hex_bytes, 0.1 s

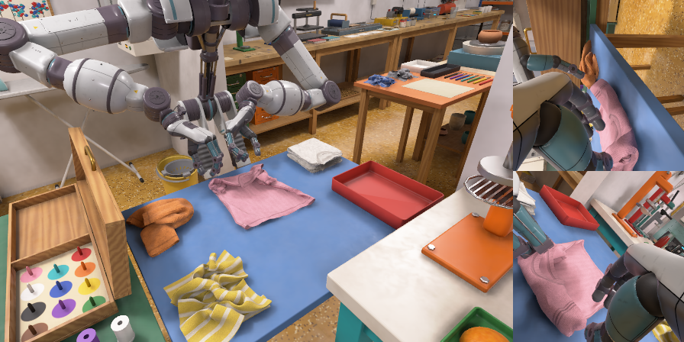R -174 497 852, 16 96 -24, 87 -25 -43, 33, tips 21 31 153, 30 85 154, 6 85 155. L -46 511 973, 45 58 -68, 82 3 57, 34, tips 21 -31 153, 30 -85 155, 6 -85 155. Base. Camera 585, -2 51 86, 100 5 0

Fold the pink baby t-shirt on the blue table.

7F48147F38017FD7D3B898008008008008008008008008007DE80580080C80F808B6E800800800800800800800800800800800800
